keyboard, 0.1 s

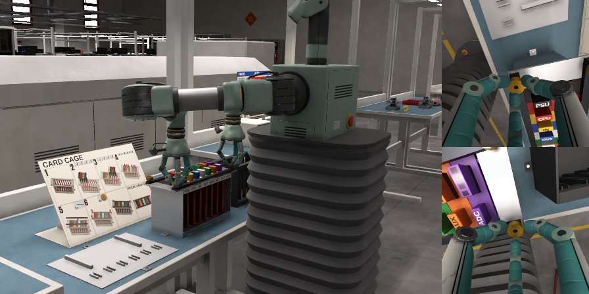R 52 420 1798, 0 100 0, 98 0 20, 29, tips 0 -23 147, 20 11 146, -20 12 147. L -140 426 1522, 0 100 -1, -95 0 31, 19, tips 0 18 146, 14 -9 146, -15 -9 146. Base. Camera 627, 0 20 98, 100 -2 0

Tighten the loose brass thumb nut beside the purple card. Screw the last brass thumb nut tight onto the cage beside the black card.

R> f2 q12 index 0 1 0 L> e12 x15 index -1 1 -1 middle 0 1 0
